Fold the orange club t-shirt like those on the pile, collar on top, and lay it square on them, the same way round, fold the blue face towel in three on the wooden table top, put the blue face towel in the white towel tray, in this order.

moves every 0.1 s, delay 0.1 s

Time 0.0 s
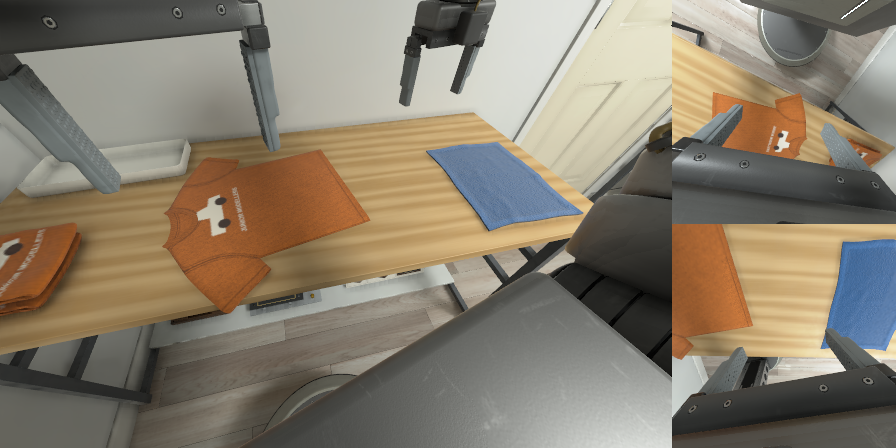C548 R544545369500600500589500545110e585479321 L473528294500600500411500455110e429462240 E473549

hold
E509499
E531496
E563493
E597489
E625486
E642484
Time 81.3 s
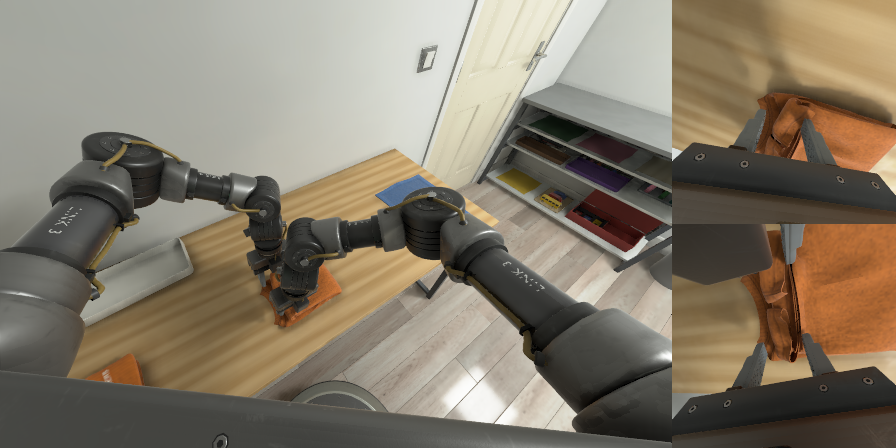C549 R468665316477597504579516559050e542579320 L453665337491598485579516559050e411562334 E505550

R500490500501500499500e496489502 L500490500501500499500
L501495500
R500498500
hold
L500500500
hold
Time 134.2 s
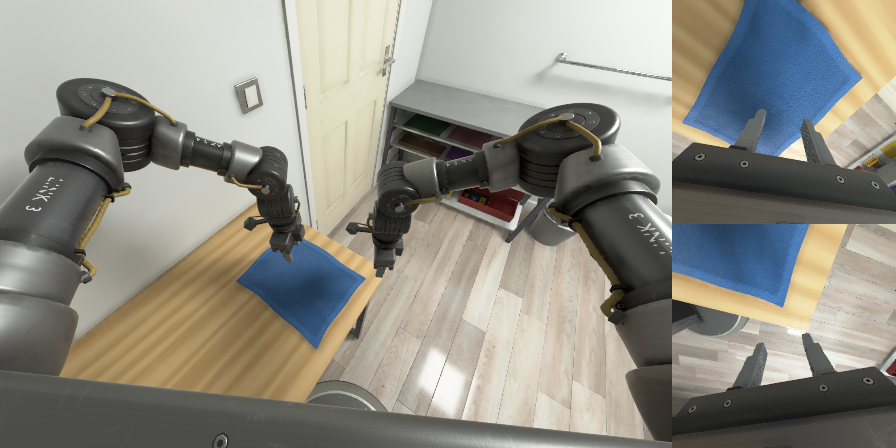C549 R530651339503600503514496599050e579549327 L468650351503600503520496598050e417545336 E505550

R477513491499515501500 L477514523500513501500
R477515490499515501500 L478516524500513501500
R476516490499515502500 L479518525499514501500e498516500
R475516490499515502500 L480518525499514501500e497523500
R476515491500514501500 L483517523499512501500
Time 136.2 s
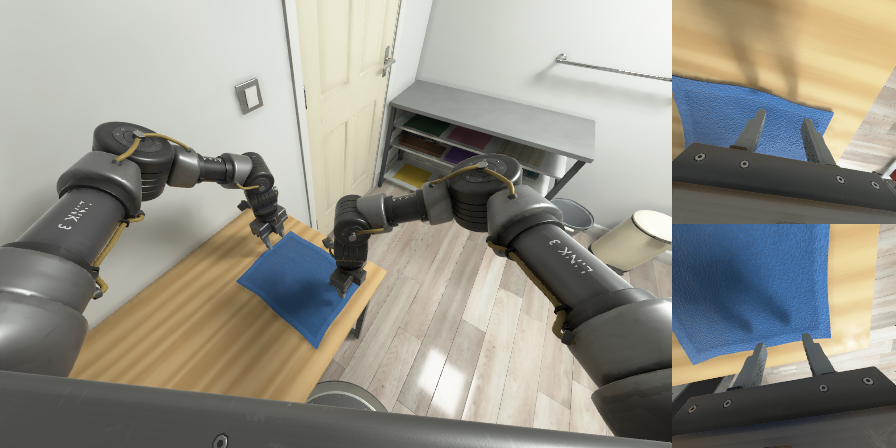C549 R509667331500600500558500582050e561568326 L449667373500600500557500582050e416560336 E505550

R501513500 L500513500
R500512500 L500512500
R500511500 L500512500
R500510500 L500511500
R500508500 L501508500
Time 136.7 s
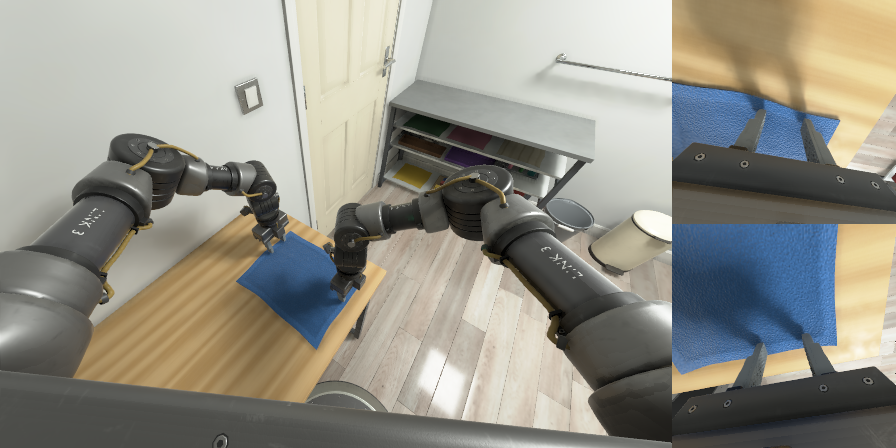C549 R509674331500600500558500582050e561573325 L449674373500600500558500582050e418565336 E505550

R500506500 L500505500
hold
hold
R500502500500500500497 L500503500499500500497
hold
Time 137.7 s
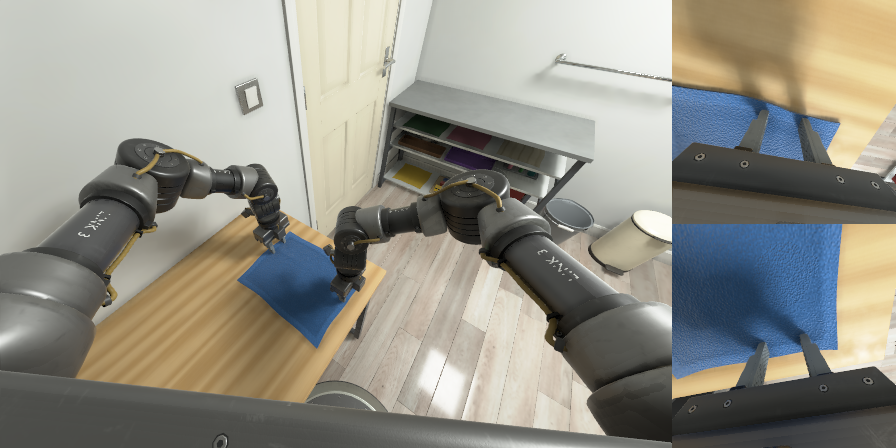C549 R509676331500600500558500582044e560574325 L449676374500600500557500582043e419567336 E505550

hold
R500502500500500500497 L500503500499500500497
hold
R501502500500500500497 L500503499500500500497
hold
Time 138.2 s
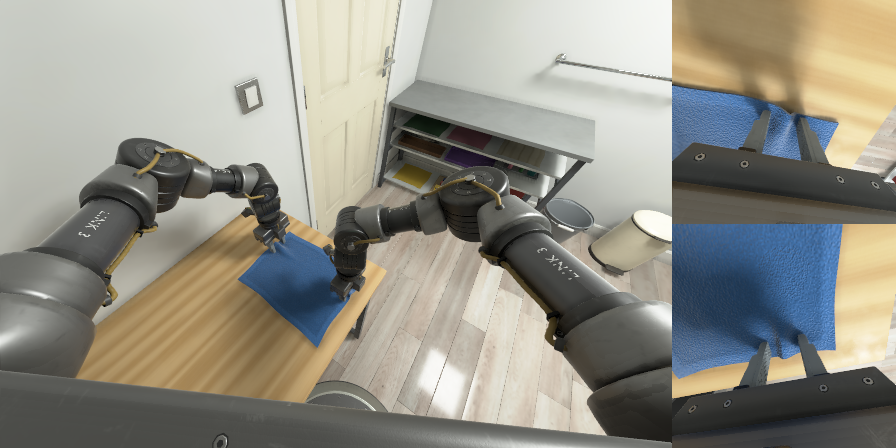C549 R508675331500600500557500582039e560573325 L449675374500600500557500582037e420567336 E505550

R501502500500500500497 L500503499500500500497
hold
R501502500499500500497 L500503500499500500497
hold
R500502501500500500497 L500503500500500500497
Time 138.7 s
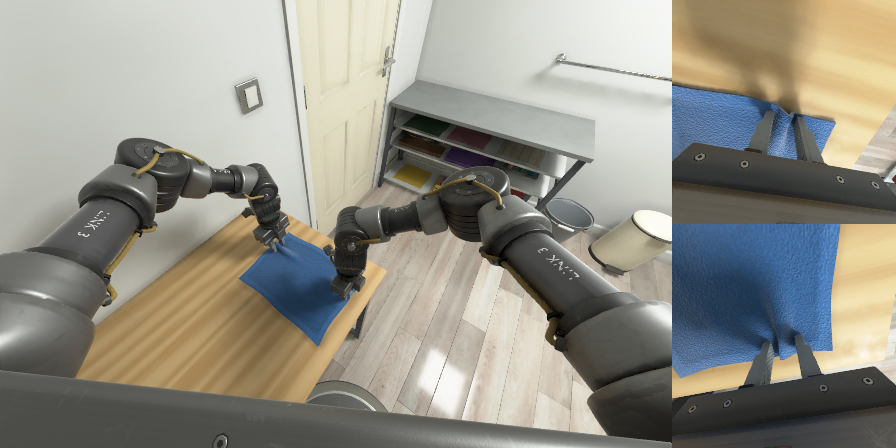C549 R508675331500600500557500582031e560573325 L449675374500600500557500582029e419567336 E505550

hold
R500502500500500500497 L499503499500500500497
hold
R501502500499500500497 L499503500499500500497
hold
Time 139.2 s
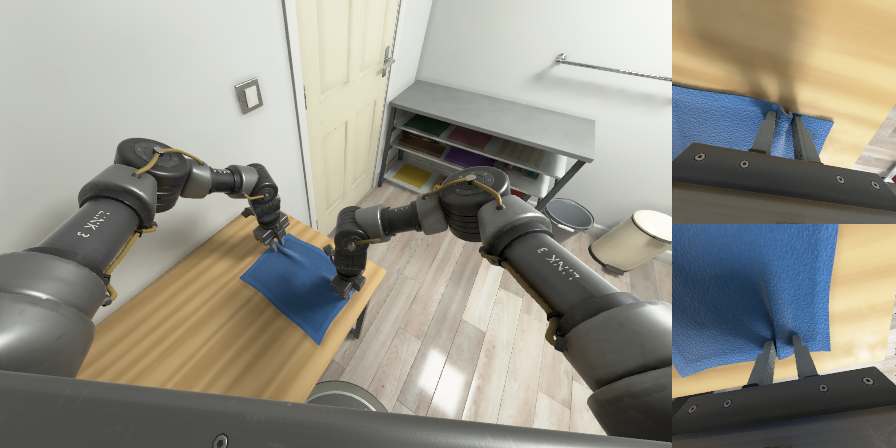C549 R508675331500600500557500582025e560573325 L449675374500600500557500582024e419567336 E505550

R501502500500501500497 L500503500500500500497
hold
R500502500500500499497 L500503500500500500497
hold
R500502501500500500497 L499503499500500500497
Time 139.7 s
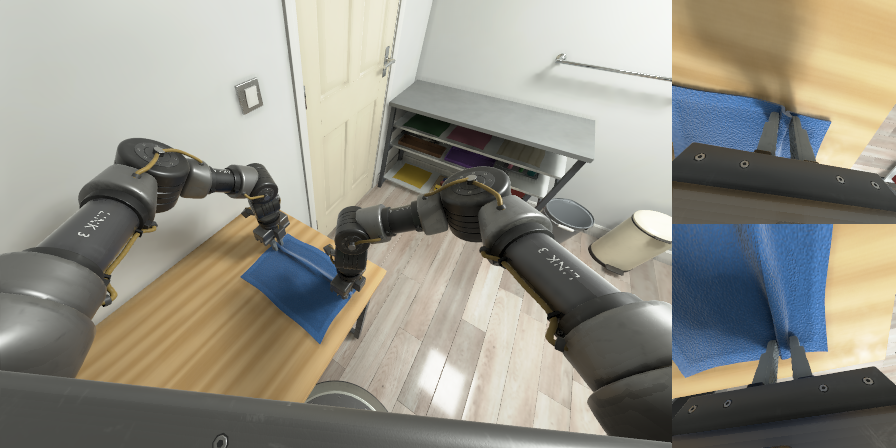C549 R509675331500600500558500582017e560573325 L449675374500600500557500582016e419567336 E505550

hold
R501502501500500500497 L500503500500500500497
hold
R501502500499500500497
hold
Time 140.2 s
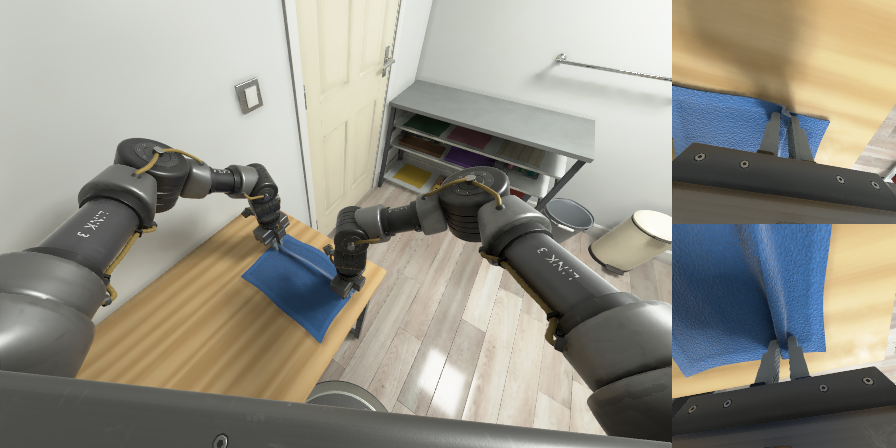C549 R508675331500600501557500582013e560573325 L449675374500600501557500582013e419567336 E505550

hold
hold
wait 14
R500502500500500500494 L499503500499500500494
R500502500500500500494 L499503500499500500494
R501502500500500500494 L500503500500500500494
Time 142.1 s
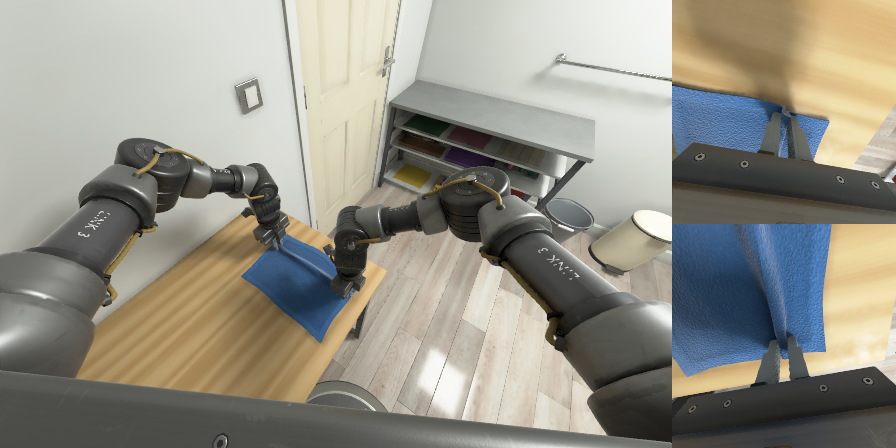C549 R508675331500600500558500582011e560573325 L449675374500600500557500582010e419567336 E505550

R501502500500500499495 L500503499500500500495
R500502500500500499495 L500503500500500500495
R500502500500500500495 L500503500500500500495
hold
hold
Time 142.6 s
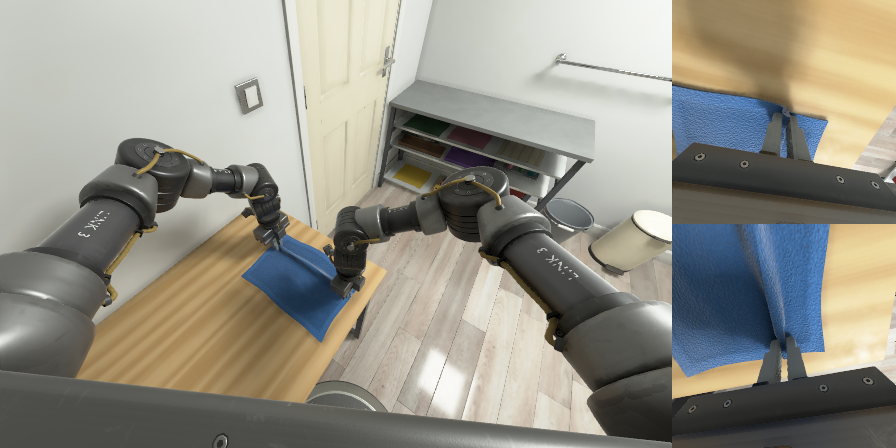C549 R508675331500600501558500582009e560573325 L449675374500600500557500582009e420567336 E505550

hold
R500498500 L500498499
R500493499 L499493499
R500485499 L499486500
R500479498 L499480499500501500500
R499476497500501500500 L499475499e493477500
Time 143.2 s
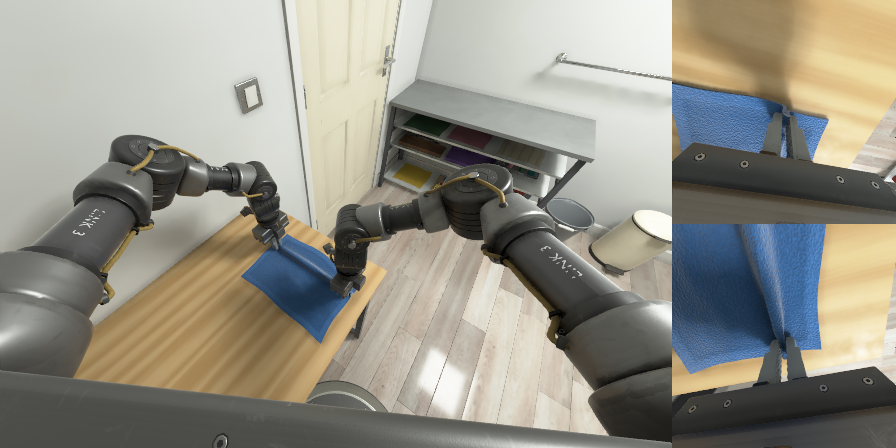C549 R508673330500600500558500582009e561571325 L449673373500600500557500582008e418565335 E505550

R499474497 L499474498
R499474498 L498473499
R500473500 L498473498
R500474500 L498473498
R500472500 L499472497
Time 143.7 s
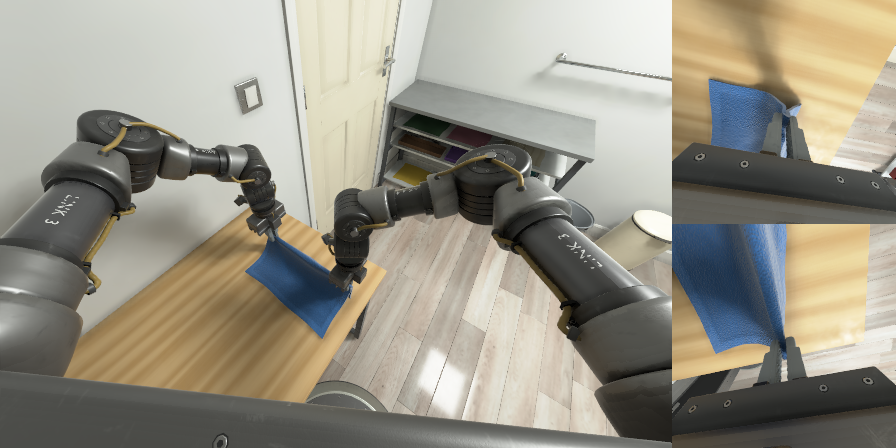C549 R508660329500600500558500581009e562563327 L448660373500600500558500581008e414554336 E505550

R500470499499499499500e500477502 L499470497500499500500
R501468500499498499500e501473501 L498468497
R500469500500498500500e501468501 L497469497499498500500
R500469500e499465499 L497469497
R501472499500499500500e501470499 L498473496500498500500
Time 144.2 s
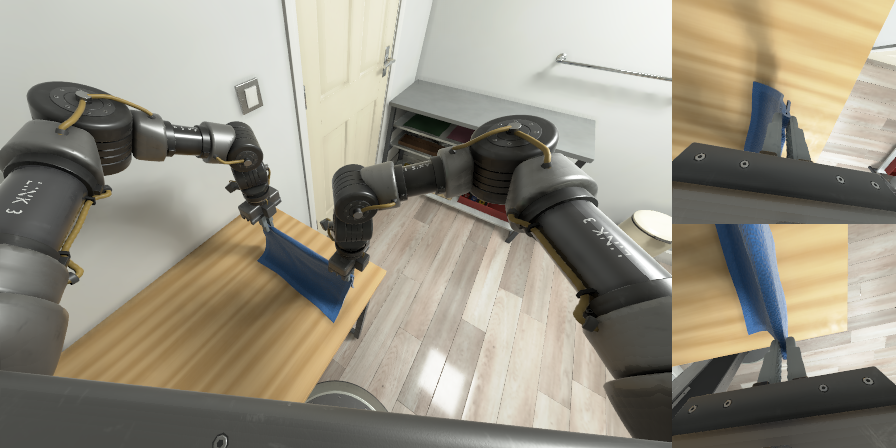C549 R508645330500600500557500582009e564551328 L447645371500600500557500582008e409544334 E505550

R501472501500498500500e501475498 L499472497
R501477501 L498477498500498500500
R501482501500498500500 L499482498499498500500
R501485501498497500500 L500485499498497501500
R502489501497495500500 L501489499497495501500
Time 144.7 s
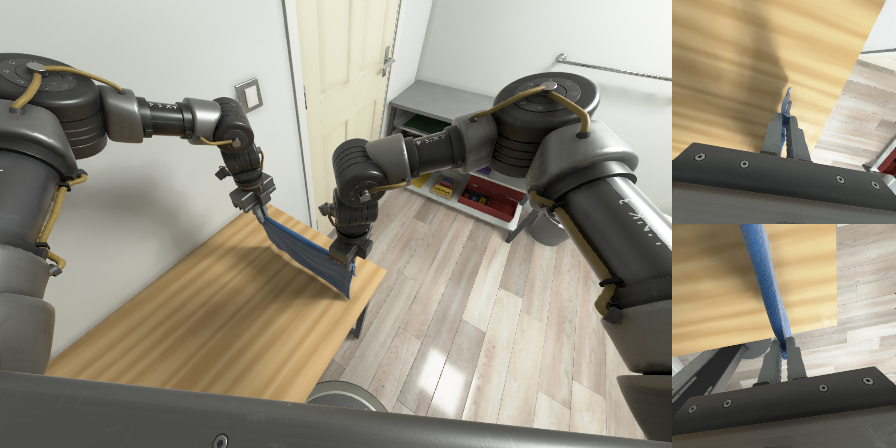C549 R508632330500600500555500584009e564539327 L446633370500600500554500584008e406536332 E505550

R505492502496493501500 L503492498497493501500
R507493504496492502500 L504492497496492501500
R510493506496492502500 L507492496496492502500
R513493507496492501500 L509493496496492502500
R516493509496492501500 L511494495496492502500
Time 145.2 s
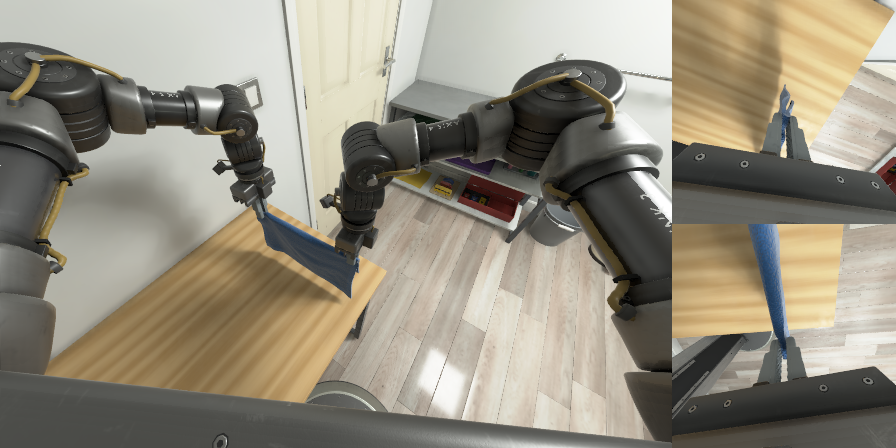C549 R511628331498600494545506589009e568536326 L448628369499600494545506589008e409534333 E505550

R518494510496492501500 L512494494496492501500
R520494512496492501500 L514494494496492501500
R522495513496492501500 L515494493496492501500
R525495514497492501500 L517495493496492501500e519494503
R527495515497492502500 L518496492496492501500e520491502
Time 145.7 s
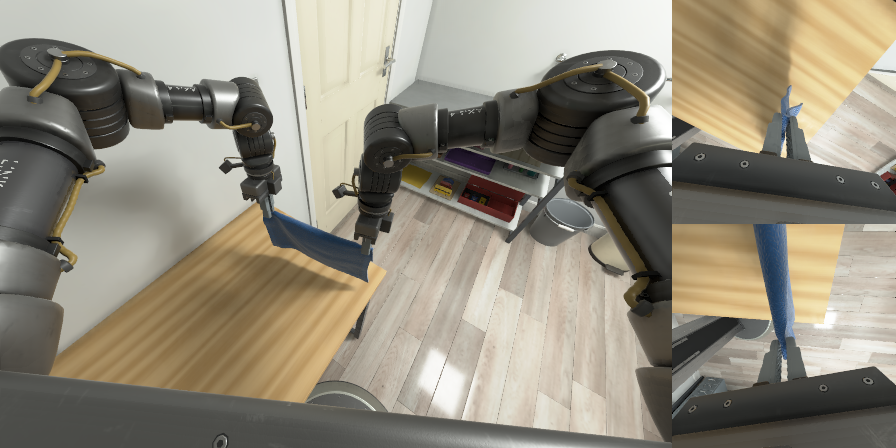C549 R520625337498599487532513594009e575534326 L454625366498599487532513594008e416533335 E505550

R529496516496492501500 L519496492496492502500e520493502
R530497517496492501500 L521496491496492502500
R530497518496493501500 L522497491496492501500
R531497519496493501500 L522498491496492501500e519499502
R530498518497493501500 L521498492496493501500e520496501
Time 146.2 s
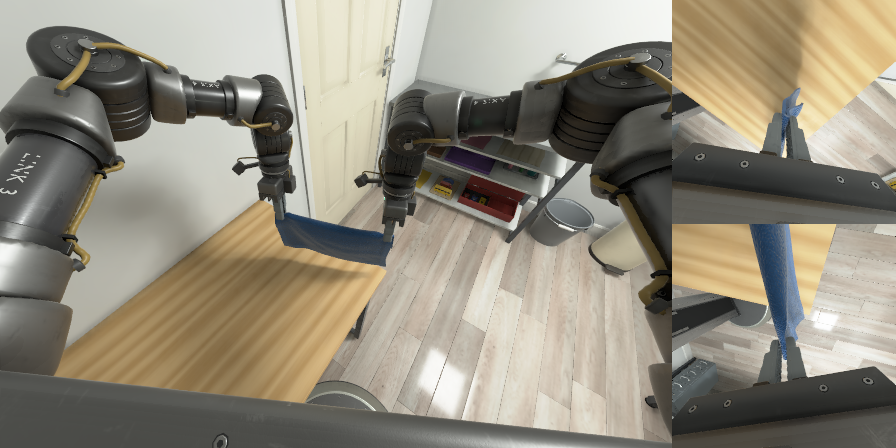C549 R534623345497598480518520596009e582532324 L464623362497598480518520596008e425531336 E505550

R527499516498493501500 L520498493496494501500e519495500
R521500512498495501500 L515499494497495501500e513501501
R515499508498497500500 L510499496e508503501
R508499504499498500500 L505500498499498500500e502501500
hold
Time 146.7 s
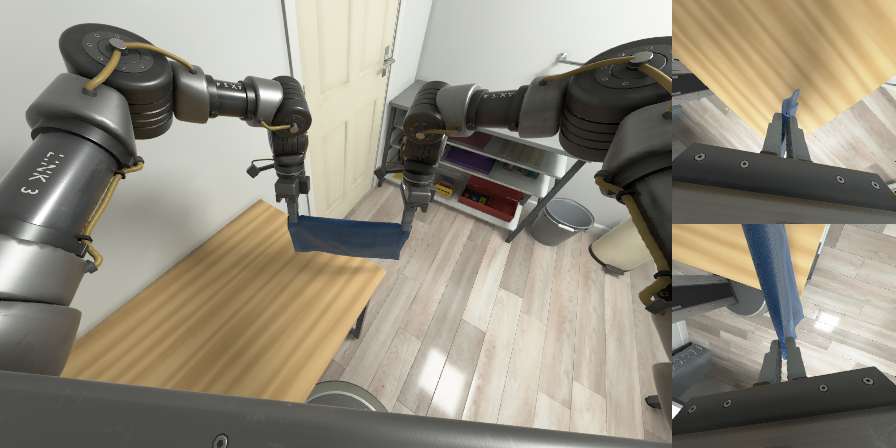C549 R546623352497597475509526596009e583531324 L472622359498597474508526596008e432531336 E505550

R500500500
hold
hold
hold
hold
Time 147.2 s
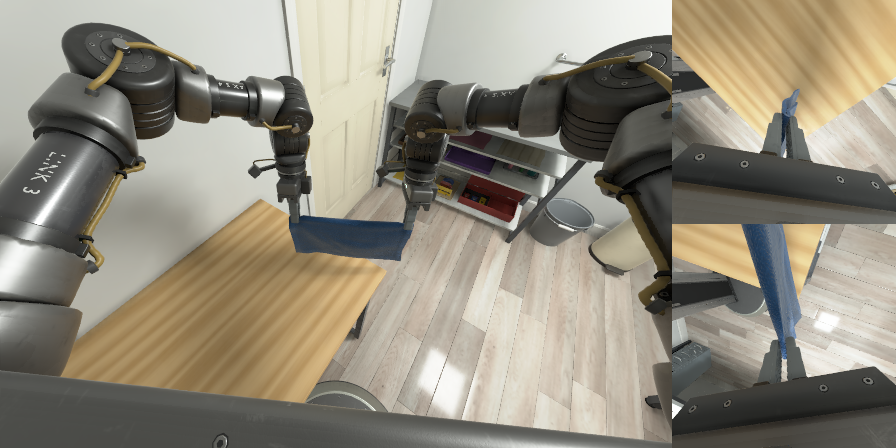C549 R547622353498597474508526596009e583531324 L473622359498596474507526596008e433530336 E505550

hold
hold
hold
hold
hold
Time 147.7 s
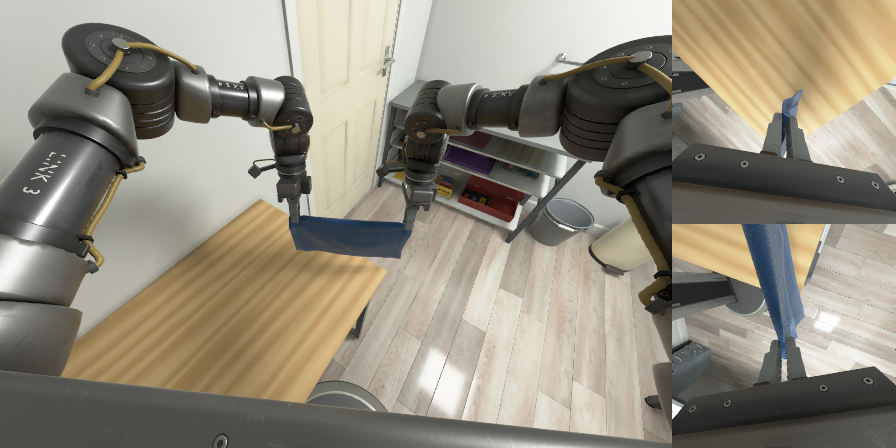C549 R547622353498597474508526596009e583531324 L473622359498596474508526596008e433531336 E505550

hold
hold
hold
hold
hold
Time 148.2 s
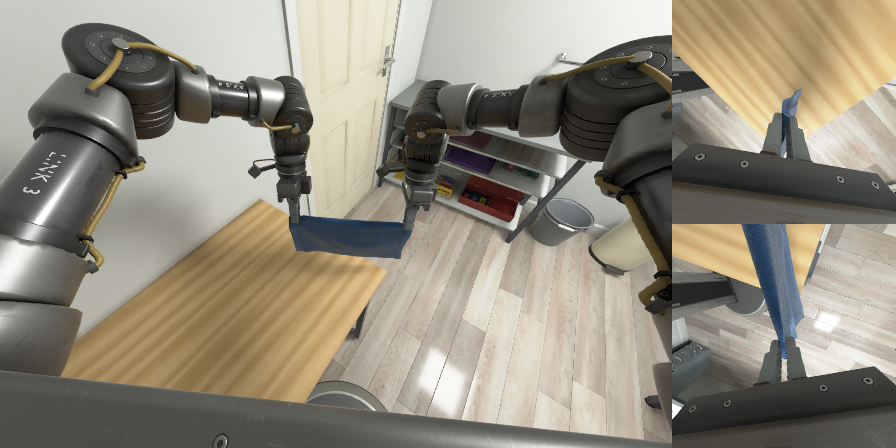C549 R547622353498597474508526596009e583531324 L473622359498596474508526596008e433531336 E505550

hold
hold
hold
hold
hold
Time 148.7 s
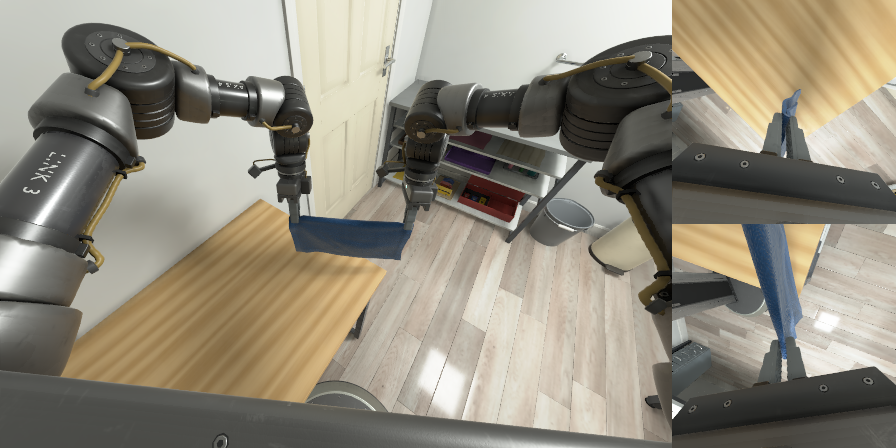C549 R547622353498597474508526596009e583531324 L473622359498596474508526596008e433531336 E505550

hold
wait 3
B500500499
B500500493
B500500480
R502500500 B500500464
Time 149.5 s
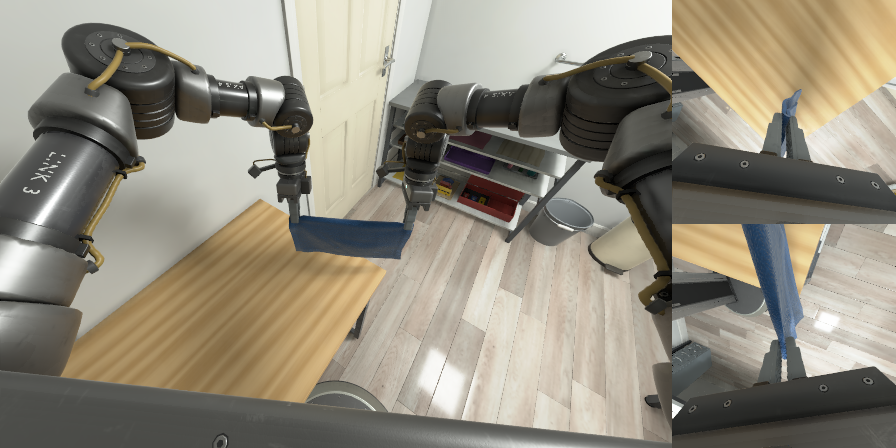C549 R547622353498597474508526596009e583531324 L473622359498596474508526596008e433531336 E505550

B500500450
R504500499 L504499500 B500500439
B500500431
B500500426
L500500499501501500500 B500500424
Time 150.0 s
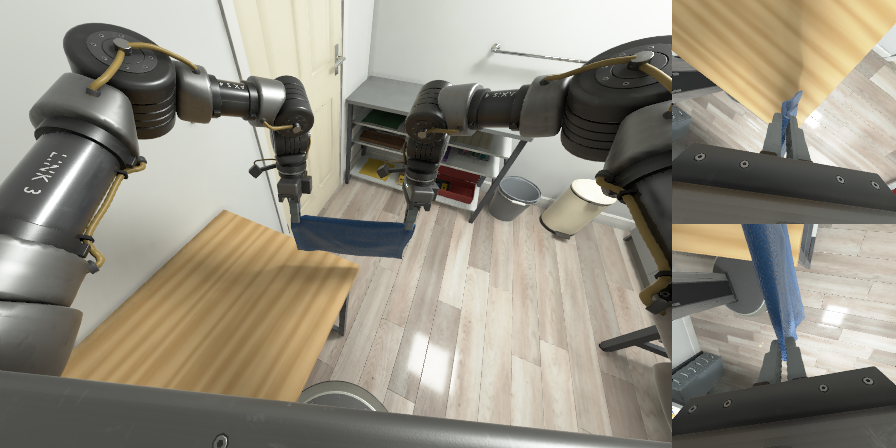C549 R547622353498597474508526596009e583530324 L474622359498596474508526596008e434531336 E505550

R500499499 B499500425
B499500429
B500500436
L499499499 B500500447
L498500500 B500500459
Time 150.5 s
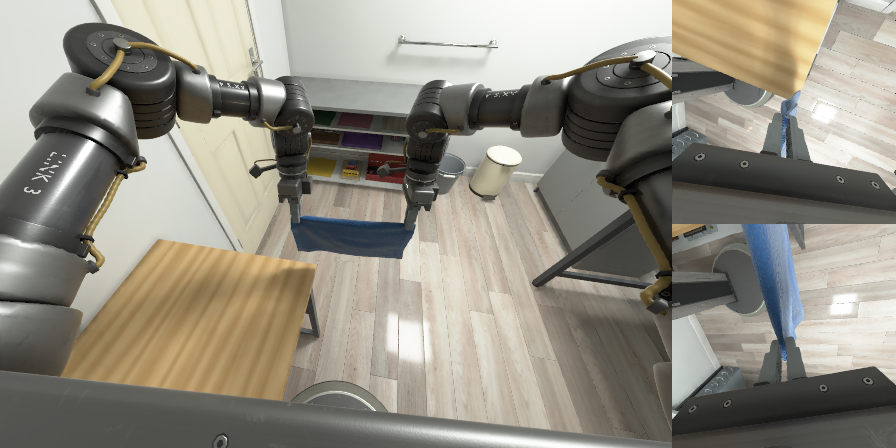C549 R547622353498597474508526596008e583530324 L474622359498597474508526596008e433530336 E505550

R498500500 L497500500500499500500 B499500474
B499500488
R497500500 L497500499 B495500497
B487500500
B476500500
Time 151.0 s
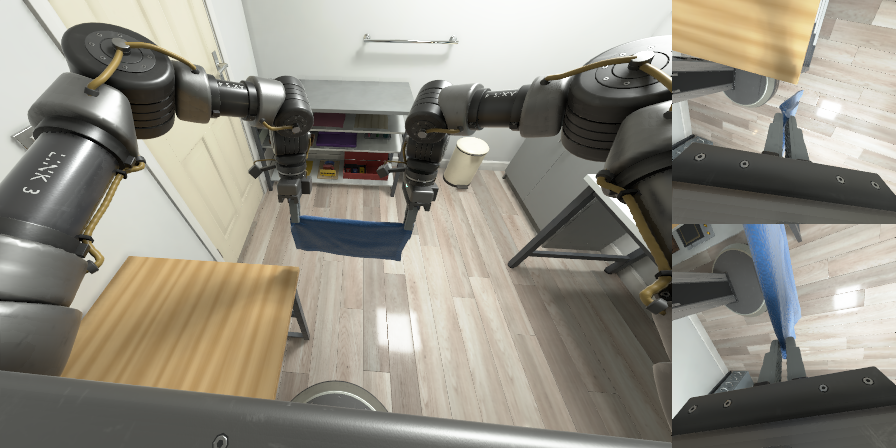C549 R547622353498597474508526596008e583530324 L473623359498597474508526596005e433530336 E505550

B465500499
B456500497
B448500497
B442500497
L499500500 B435500498
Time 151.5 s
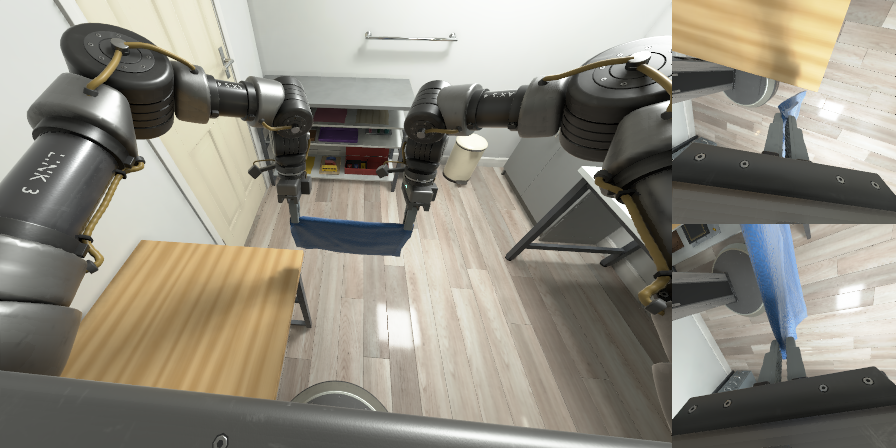C549 R547622353498597474508526596008e583531324 L473623359498597474508526596005e433530336 E505550

B431500499
R500498498 B430500499
B429500499
B431500499
L500500501 B434500500
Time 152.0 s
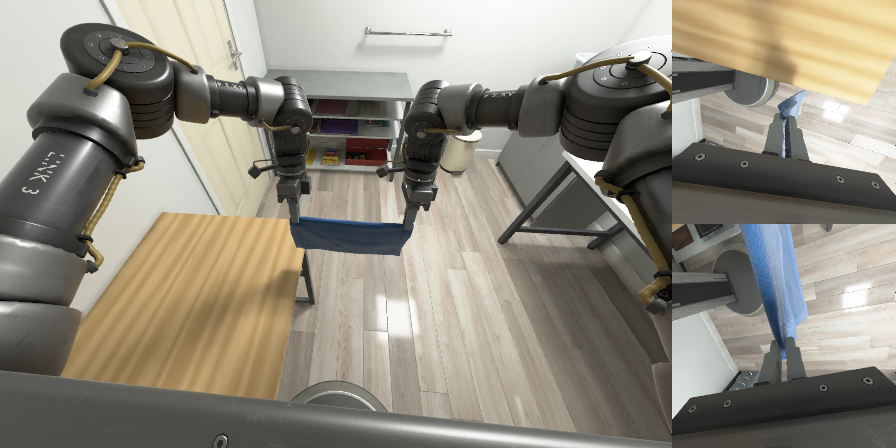C549 R547622353498597475508526596008e583531324 L473622359498597475508526596005e433531337 E505550

B439500500
B444500499
B452500499
B460500499
B470500500
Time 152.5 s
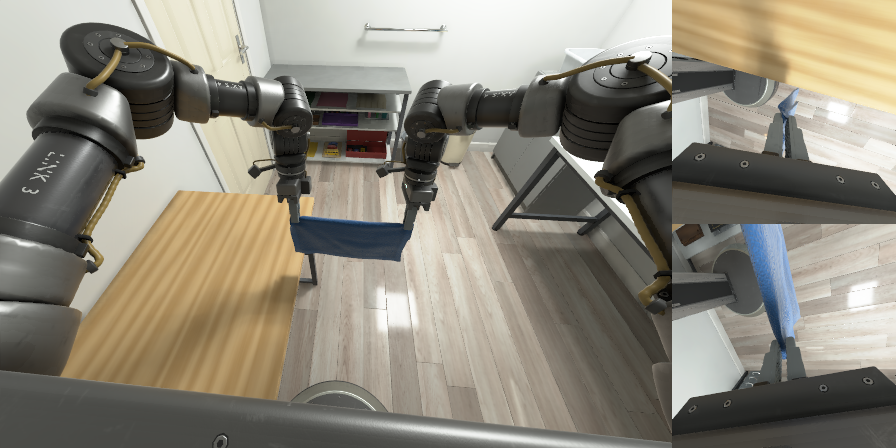C549 R547622353498597475508525596008e583531325 L473622359498597475508525596005e433530337 E505550

B480500500
B490500500
B497500504
B501500511
B501500519
